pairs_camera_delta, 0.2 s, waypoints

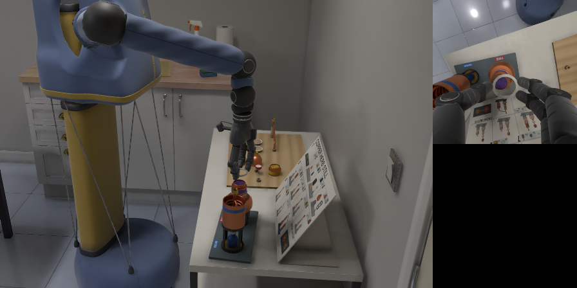R 80 84 1632, -1 90 44, 42 -39 82, 47, tips 0 -36 176, 15 34 178, -15 34 178. Base. Camera 994, 2 -90 -43

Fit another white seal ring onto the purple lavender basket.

position x=-1 y=+16 z=-6 rotation rx=-0.5 ry=+0.0 rz=+0.1 grip=-15 thumb thumb_x=+0 thumb_y=+3 thumb_z=-1 index index_x=+0 index_y=-2 index_z=+0 middle middle_x=+0 middle_y=-2 middle_z=+0 | base forward=+0 left=+0 turn_left=+0.0
